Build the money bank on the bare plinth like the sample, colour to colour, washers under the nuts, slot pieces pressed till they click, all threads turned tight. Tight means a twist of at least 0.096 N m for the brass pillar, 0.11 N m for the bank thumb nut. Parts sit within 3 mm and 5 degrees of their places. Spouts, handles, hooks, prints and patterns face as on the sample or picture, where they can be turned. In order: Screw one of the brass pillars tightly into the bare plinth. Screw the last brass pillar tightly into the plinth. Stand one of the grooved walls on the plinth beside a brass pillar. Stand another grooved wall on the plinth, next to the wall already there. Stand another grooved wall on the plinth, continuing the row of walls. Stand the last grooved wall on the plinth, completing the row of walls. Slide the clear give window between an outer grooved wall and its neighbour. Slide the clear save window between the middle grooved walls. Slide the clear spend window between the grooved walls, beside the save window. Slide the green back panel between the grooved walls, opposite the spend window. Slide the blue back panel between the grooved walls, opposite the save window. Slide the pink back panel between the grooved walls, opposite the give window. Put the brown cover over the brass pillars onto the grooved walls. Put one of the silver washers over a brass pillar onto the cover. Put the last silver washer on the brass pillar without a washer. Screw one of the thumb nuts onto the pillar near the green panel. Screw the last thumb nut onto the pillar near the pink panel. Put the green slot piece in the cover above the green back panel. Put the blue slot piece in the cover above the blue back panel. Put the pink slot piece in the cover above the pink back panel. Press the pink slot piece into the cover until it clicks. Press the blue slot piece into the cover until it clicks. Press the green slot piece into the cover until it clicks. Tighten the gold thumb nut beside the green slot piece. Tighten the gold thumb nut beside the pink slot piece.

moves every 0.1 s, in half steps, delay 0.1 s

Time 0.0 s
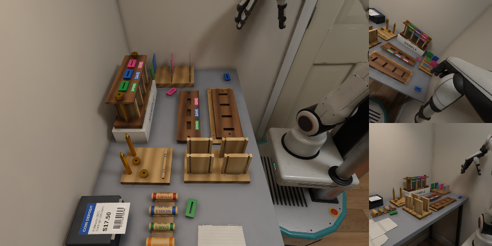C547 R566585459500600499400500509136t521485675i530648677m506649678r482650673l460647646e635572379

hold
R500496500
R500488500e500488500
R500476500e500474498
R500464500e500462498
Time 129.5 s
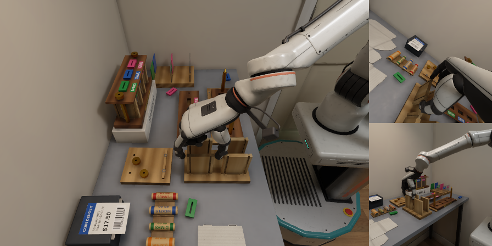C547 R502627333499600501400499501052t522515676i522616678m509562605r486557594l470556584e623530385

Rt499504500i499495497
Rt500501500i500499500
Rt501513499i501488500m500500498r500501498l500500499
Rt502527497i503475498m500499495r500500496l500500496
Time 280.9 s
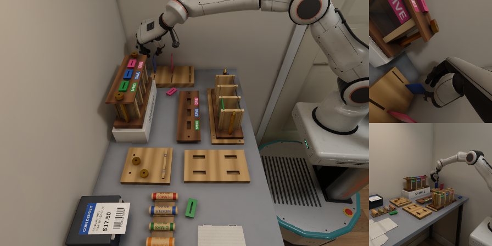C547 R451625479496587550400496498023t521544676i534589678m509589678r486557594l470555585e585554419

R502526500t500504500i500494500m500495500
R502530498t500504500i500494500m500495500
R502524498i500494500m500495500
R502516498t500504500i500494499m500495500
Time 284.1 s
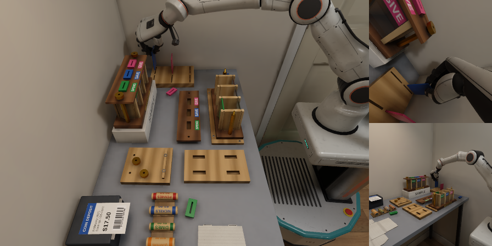C547 R451622479496587550400496498000t521555676i533575677m509575677r486560581l470555576e586553419

R545466451502498500500
R560474434
R567476426502500500500
R569478424502502498500
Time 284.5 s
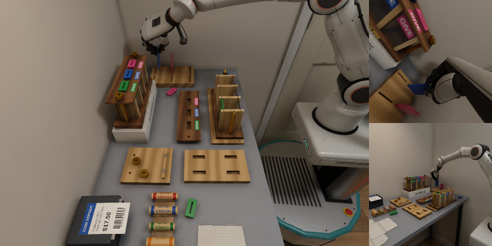C547 R464616466494586551400495497000t521555676i533575677m509575677r486560581l470555576e599540411

R569478424502502498500
R569480426
R571480426502500498500
R569480424
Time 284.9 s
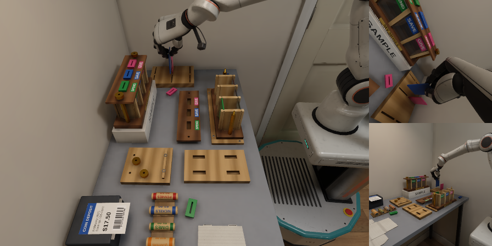C547 R479611450494584553400495497000t521555676i533575677m509575677r486560581l470555576e616531403

R567478424500502496500
R569478424500502496500
R569480426
R571480426502500498500
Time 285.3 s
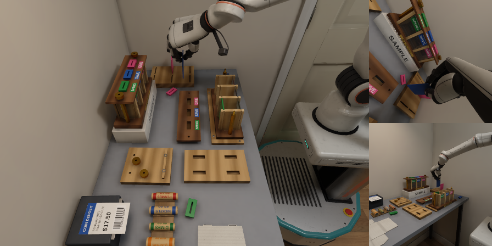C547 R492607435494584555400495497000t521555676i533575677m509575677r486560581l470555576e632527399

R569478426
R569478424500502496500
R569480424500502496500
R567480426
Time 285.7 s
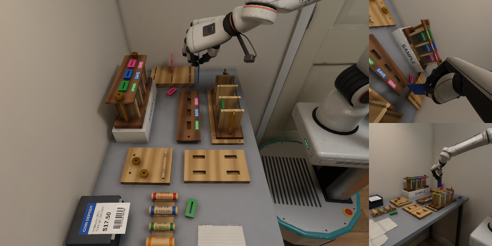C547 R508602419494582556400495497000t521555676i533575677m509575677r486560581l470555576e648526398

R567482428500502496500
R565486432502502496500
R550498445
R530508466
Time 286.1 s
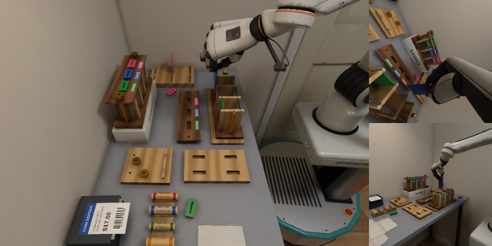C547 R523599403494581558400495497000t521555676i533575677m509575677r486560581l470555576e658527401

R515508485
hold
hold
hold
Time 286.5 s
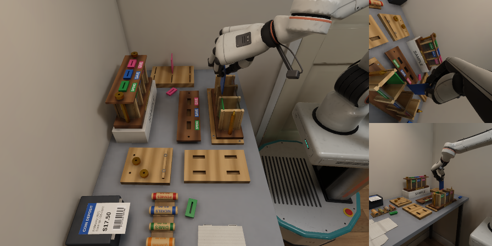C547 R525600401495581558400496497000t521555676i533575677m509575677r486560581l470555576e658527402

hold
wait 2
R500500500
hold
R500500502
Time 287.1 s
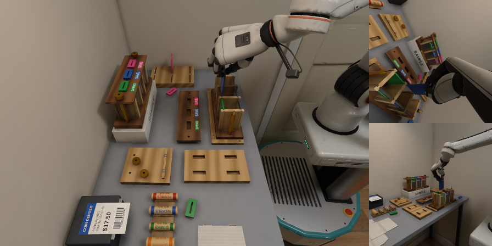C547 R525600401496582558400496498000t521555676i533575677m509575677r486560581l470555576e657527402

hold
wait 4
R502504502
R500510502
R500512502
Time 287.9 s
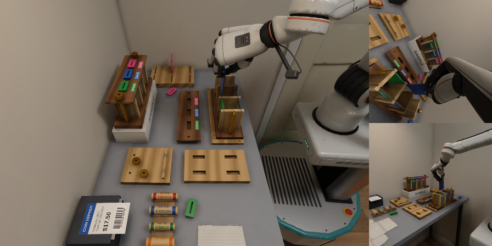C547 R525602401496582558400496498000t521555676i533575677m509575677r486560581l470555576e657527402

R500512502
R502508500
R502504498
R502502498
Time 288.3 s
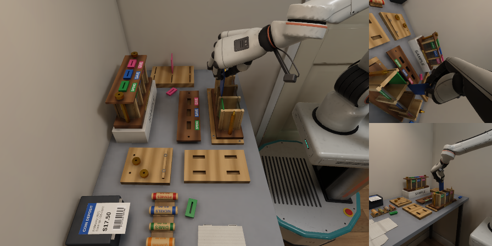C547 R525604401496582558400496498000t521555676i533575677m509575677r486560581l470555576e657527401

R500504500
R500506502
R502506504
hold
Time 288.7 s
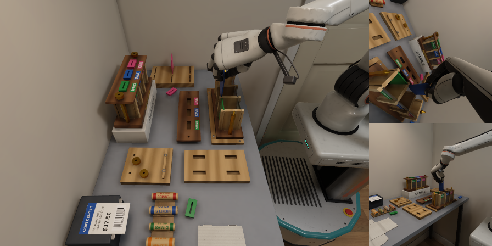C547 R525605401496581558400497498000t521555676i533575677m509575677r486560581l470555576e657527401

hold
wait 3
R502502506494500500500
R501506512488500499500
R501514512488500501500
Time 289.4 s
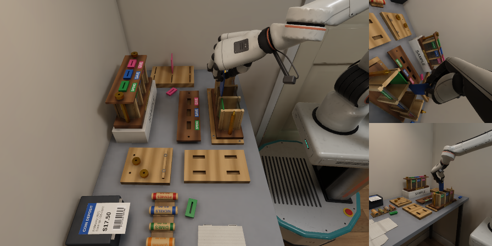C547 R525606402496583555400497498000t521555676i533575677m509575677r486560581l470555576e658527401

R501524508492500501500
R502540504
R500552502
R500560502
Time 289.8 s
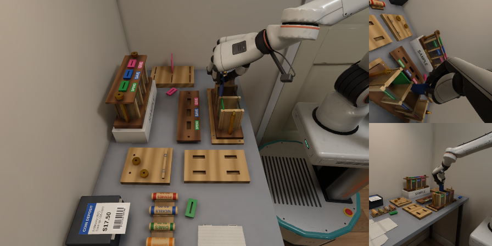C547 R525613403496586551400497498000t521555676i533575677m509575677r486560581l470555576e656527401

R500558502
R502548500
R502538500
R502526500
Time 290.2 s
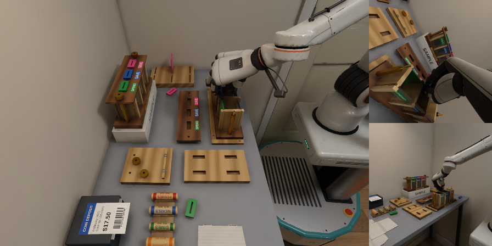C547 R525625403496586551400497498000t521555676i533575677m509575677r486560581l470555576e652526399

R502518502
hold
hold
hold
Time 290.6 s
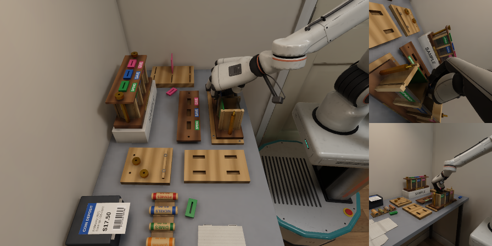C547 R525628403496586551400496498000t521554676i534575678m509575678r486560581l470554576e651526399

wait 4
Rt501511497i499494498m500495498l500499501
R500498500t499500500i500499500m500499500l500500501
Rt500499500i500501500m500501500l500501500
Rt500499500i500502500m500502500l501501500
Rt500499499i500502499m500502499l501500500
R502494502t500498500i500503500m500503500
R502476502t500491500i500510500m500511500r500499502l501500502
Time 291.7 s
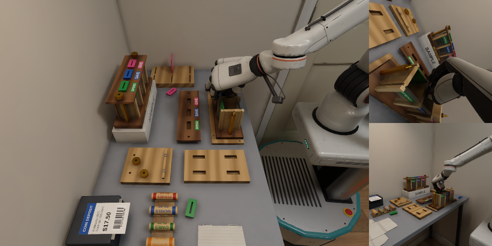C547 R525628403496586551400497498003t521552676i533577677m509577677r486560581l470555576e651526399

R500454504i500511501r500495505
R489444519m500508500r500498509l500501505
R475446540r499500506l500500505
R460468564t500500501r500500504l500501504
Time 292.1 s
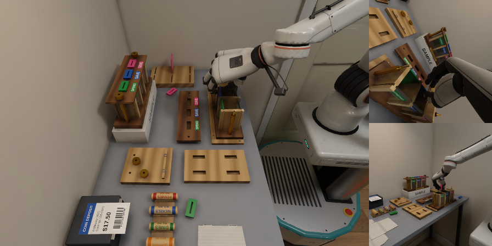C547 R523618406496586551400496498023t521544676i533588678m509588677r486557588l470555580e654526399

R449488581498500500500r500500503l501500503
R444502589r500500503
R442506592r500500503
R444508593l500500501
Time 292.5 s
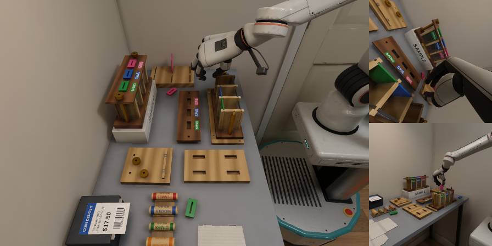C547 R509616425497587550400498498023t521544677i533589678m509589677r486557592l470555584e643526398

R444506591
R444506589
R444506589
R444508591
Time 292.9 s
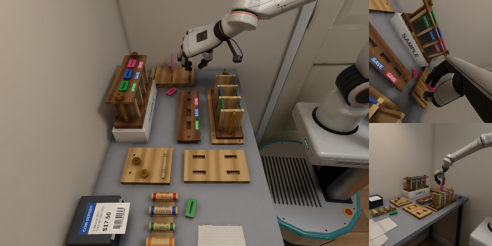C547 R496618445497587549400498498023t521544677i533589678m509589677r486557593l470555585e629528401

R444508591
R444506591
R444506589
R444508589
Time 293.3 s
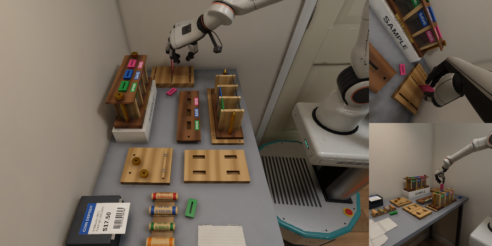C547 R485620462497587549400498498023t521544677i533589678m509589677r486557593l470555585e614533408

R446512585
R462516564
R475520540
R489512517
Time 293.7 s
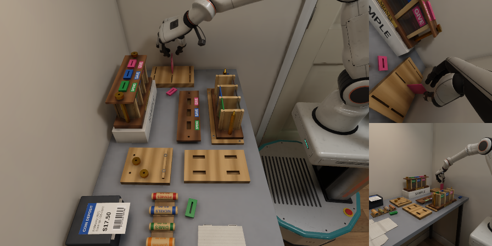C547 R474624479497587549400497498023t521544677i533589678m509589677r486557593l470555585e603539415

hold
R502498498
hold
hold
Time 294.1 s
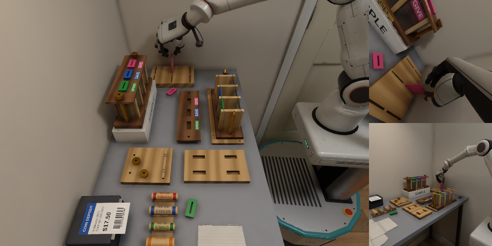C547 R473625479496587550400496498023t521544677i533589678m509589677r486557593l470555585e603539416

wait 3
R502498498
R502496498
R502496498
hold
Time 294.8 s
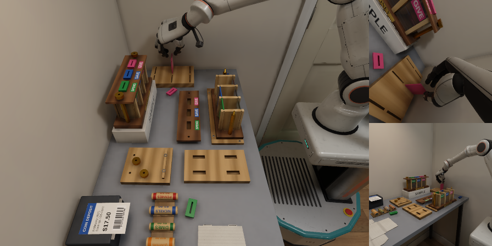C547 R473625479496586550400496498023t521544677i533589678m509589677r486557593l470555585e603539415

hold
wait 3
R502508500t500506500i500495500m500496501
R502516500
R502526500t500506500i500494500m500495500
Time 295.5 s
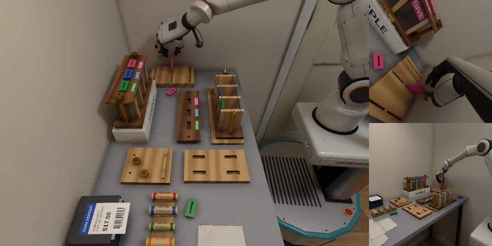C547 R473626479496587550400496498018t521547677i534586678m509587678r486557593l470555585e602539416

R502528500t500506500i500494500m500494500
R502526498t500506500i500494500m500494500
R502516498t500506500i500494500m500494500
R500506498t500506500i500494500m500494500
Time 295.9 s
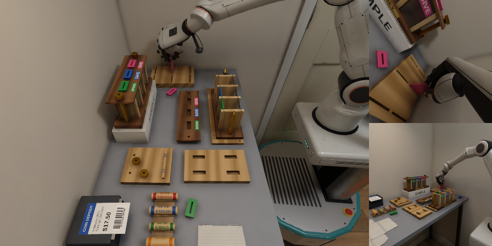C547 R474632479496587550400496498003t521554677i534579678m509580678r486557593l470555585e601540416

Rt500501499i500499499m500494499
Rt501510496i499495497m500496497r500500499l500500499
R502498500t503520492i498491496m499493495r500500496l501500496
R502490500t504528489i497488495m499491494l501501496
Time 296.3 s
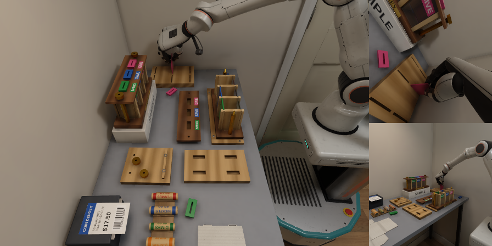C547 R473632479496586550400496498000t521556677i534576678m509577678r486557593l470555584e601541416

R502478500t503526490i497488496m499490495r500500496l501501496
R502464500r500500496l501501496
R502458500t503524491r500500496
R502462500i497488495r499501496l500501497
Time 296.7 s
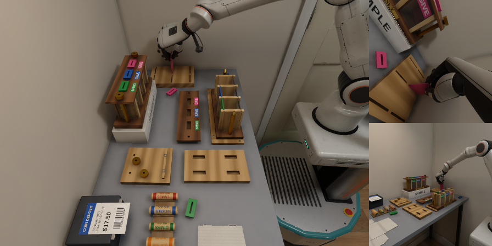C547 R473627479496586550400496498000t521557676i534576678m509577677r486557587l470557578e602539416

R502472500r499501496l500501497
R502482500
Rr500501497l500501497
hold
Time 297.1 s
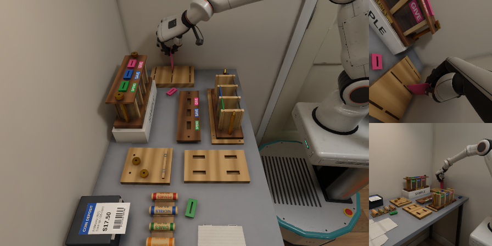C547 R473622479496587550400496498000t521557676i533576678m509577677r486558581l469558574e603539415

hold
Rr500501499l501498502
hold
hold
Rl502498502
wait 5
R513484485
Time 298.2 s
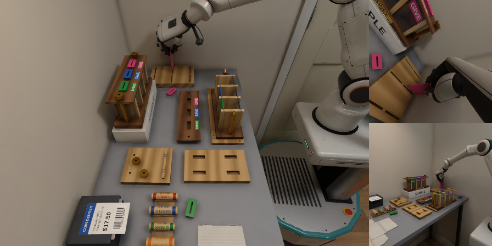C547 R473622479496586550400496498000t521557676i533576678m509577677r486559581l470555576e603539415

R528470468
R548460445502500502500
R563466428
R569468418502500500500
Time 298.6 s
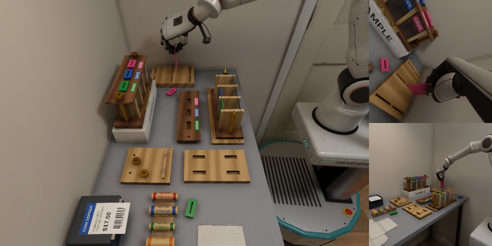C547 R483615468494586551400495498000t521557676i533576678m509577677r486559581l470555576e615532409

R569470418504502498500
R570472416502502498500
R570472416500502498500
R569472418500502498500
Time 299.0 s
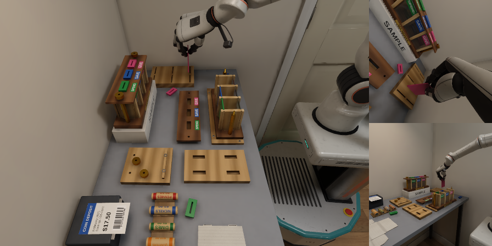C547 R498609450494584553400494498000t521557676i533576678m509577677r486559581l470555576e634527401

R569470418502502498500
R569472418502502498500
R572472416
R569474418500502498500
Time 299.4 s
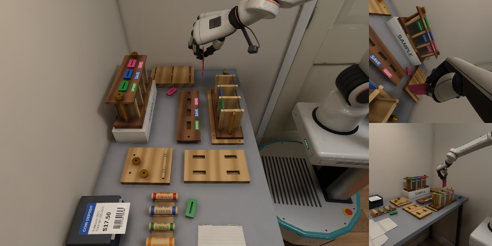C547 R513602432493583555400493498000t521557676i533576678m509577677r486559581l470555576e653526398

R565478424500502498500
R552492441500502498500
R535504460
R517506479
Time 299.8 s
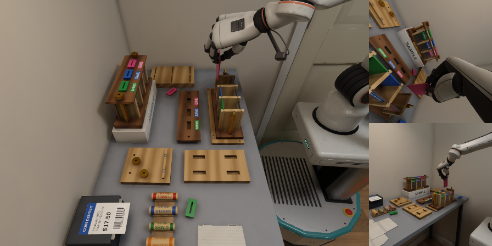C547 R525600419492582556400492499000t521557676i533576678m509577677r486559581l470555576e664528400

hold
hold
hold
hold
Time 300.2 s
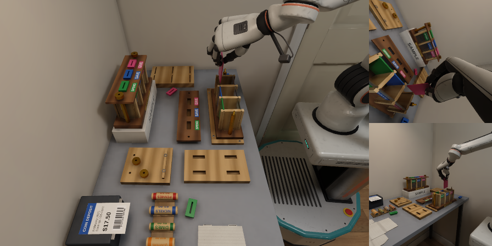C547 R525600418494583556400493499000t521557676i533576678m509577677r486559581l470555576e664528400

hold
hold
R500500502
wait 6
R502506502
R502510502
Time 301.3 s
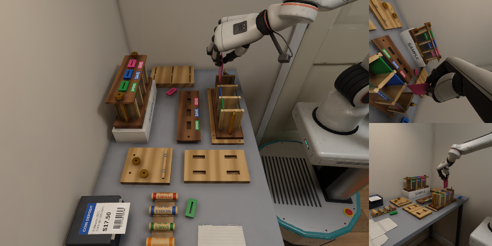C547 R525601419494583556400493499000t521557676i533576678m509577677r486559581l470555576e664528400

R500512502
R500512500
R502508498
R502504498
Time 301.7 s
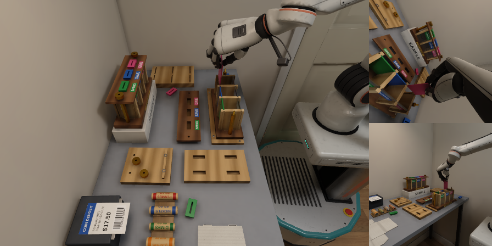C547 R525603418494583556400493499000t521557676i533576678m509577677r486559581l470555576e663528400

R500504500
R500506500
R502506502
R502504502
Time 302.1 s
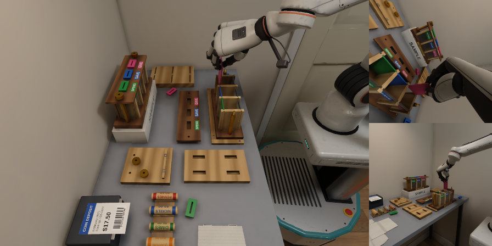C547 R526605418494583556400493499000t521557676i533576678m509577677r486559581l470555576e663528400

hold
hold
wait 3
R502504506494500500500
R501508512488500499500
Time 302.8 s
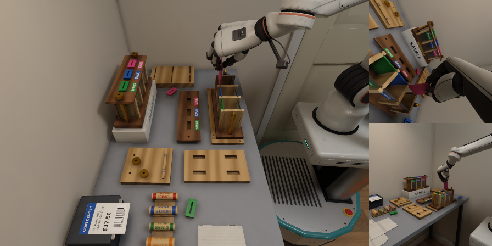C547 R526605419494584554400493499000t521557676i533576678m509577677r486559581l470555576e663528400

R501514514488500501500
R499522508490500501500
R502538504
R502554502
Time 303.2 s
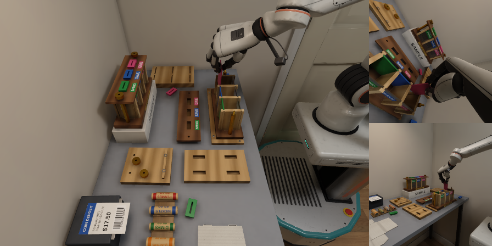C547 R526613420494587548400494500000t521557676i533576678m509577677r486559581l470555576e663527399

R500560502
R500558500
R502550500
R502540500
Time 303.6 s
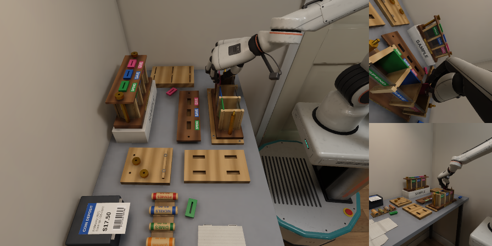C547 R526624420494587549400494500000t521557676i533576678m509577677r486559581l470555576e658527398

R502526500
R502516500
hold
hold
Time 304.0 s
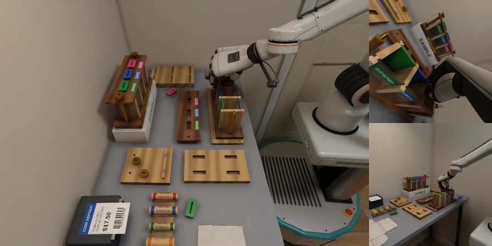C547 R526628420494587548400493500000t521557676i534576678m509577678r486559581l470554577e656526398

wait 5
Rt502512496i499494498m500495498l500499501
Rt499500500i500499500m500499500l500500501
Rt500499500i500501500m500501500l500501500
Rt500499500i500502500m500502500l501501500
Rt500499499m500502499l501500500
R500494502t500498500i500502500m500502500
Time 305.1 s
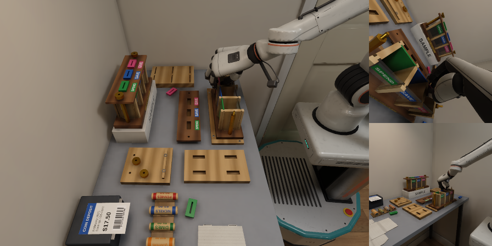C547 R526628420494587548400493500003t520555676i534579678m509580678r486559581l470555576e656526398

R500476502t501491500i500508500m500508500r500498503l501500502
R498456500498500500500t501486500i500513499m500513500r500498509l500501504
R486448493492500499500t501483500i500517500m500517500l501500504
R467450484484498499500t500483500i500517500m500517500r500500504
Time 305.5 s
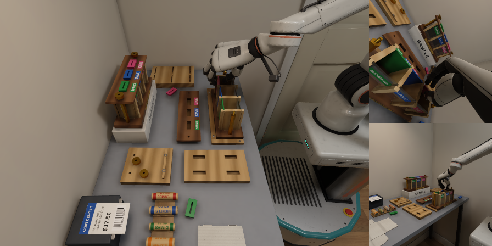C547 R524620420494588546400493500030t521541676i534592678m509593678r486557588l470555580e659527398

R442470470478498497500t500483500i500517500m500517500r500500503l501500502
R422494461474500496500t500483500i500517500m500517500r500500503l500500503
R416516459474500498500t500482500i500517500m500517500
R416528459472500498500t500482500i500517500m500517500r499500503l500500502
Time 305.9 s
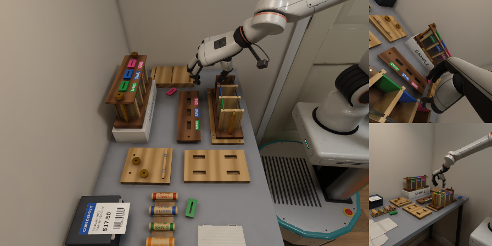C547 R509618410497595530400497500075t521519677i534615678m509616678r486557592l470555583e644526398

R426546463472500498500t500483500i500516500m500516500
R438562470472500500500m500510500
R457576481472500502500m500504500
R473582490474500502500
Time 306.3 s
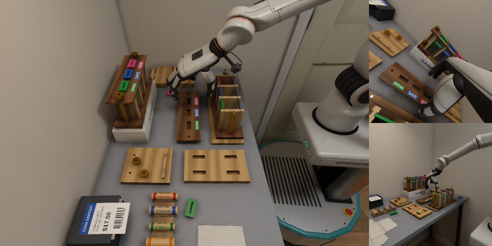C547 R496631402500599510400500501107t521502677i534630678m509631678r486557594l470555584e626528399

R488572497482500501500
R498550502490500501500
R502524502
R504506500498500502500
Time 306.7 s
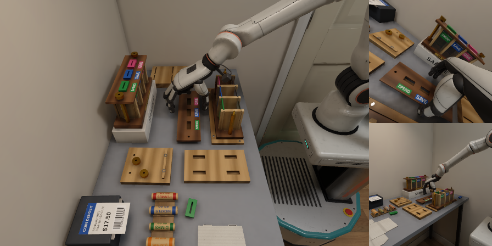C547 R494643401500600501400500501107t521502676i534631678m509631678r486557594l470555584e619530400

hold
hold
hold
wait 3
R502512500t500506500i500495500m500495500
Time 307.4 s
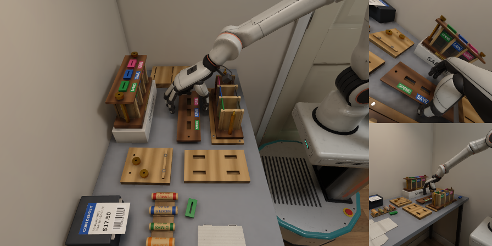C547 R494643401500600500400500501107t521502676i534631678m509631678r486557594l470555584e619530400

R502526500
R502530500t500506500i500495500m500495500
R502520502t500505500i500495500m500495500
R502508502t500505500i500495500m500495500
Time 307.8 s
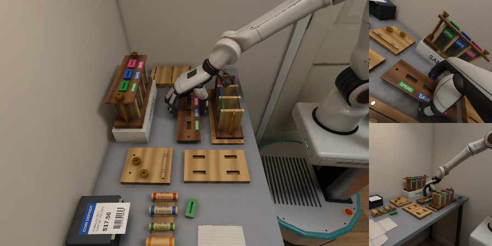C547 R494648401500600500400500501096t521508676i534625678m509626678r486557594l470555584e616531400

R502502500t500505500i500495500m500495500
Rt500499500i500495500m500495500
Rt500499500i500499500m500495500
Rt500506500i500498500m500498500
